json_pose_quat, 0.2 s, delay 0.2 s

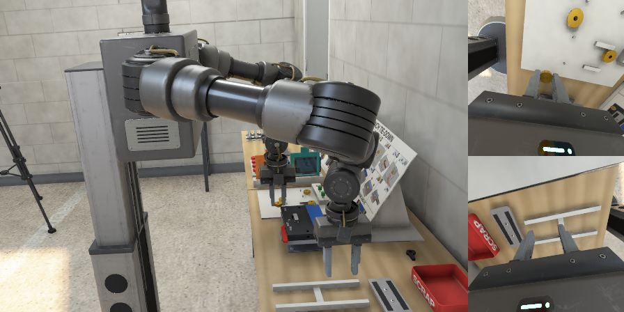R 440 -277 96, 1 0 -100, -100 -3 -1, 46. L 350 186 49, 1 -1 -100, 100 1 0, 24. Base. Camera 232 -1069 637, -1 95 -32, 100 -1 -6
{"right": {"position": [0.440, -0.277, 0.096], "rotation": [0.002, -0.717, 0.697, -0.002], "gripper": 0.046}, "left": {"position": [0.350, 0.186, 0.049], "rotation": [0.004, 0.704, 0.710, 0.000], "gripper": 0.024}, "base": [0.000, 0.000, 0.000]}

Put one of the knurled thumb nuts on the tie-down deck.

{"right": {"position": [0.440, -0.278, 0.096], "rotation": [0.003, -0.717, 0.697, -0.001]}, "left": {"position": [0.357, 0.122, 0.095], "rotation": [0.000, 0.491, 0.871, -0.001], "gripper": 0.000}}
